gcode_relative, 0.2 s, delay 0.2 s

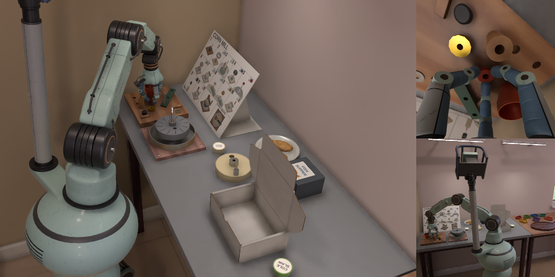R 477 398 44, 0 0 -100, 26 97 0, 21, tips 0 -18 146, 16 9 146, -16 10 146. Base. Camera -474 -962 1082, 55 58 -60, 74 -67 3

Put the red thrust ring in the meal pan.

G91 G1 X-6.9 Y-20.2 Z35.3 A0.0 B0.0 C0.0 S6.5
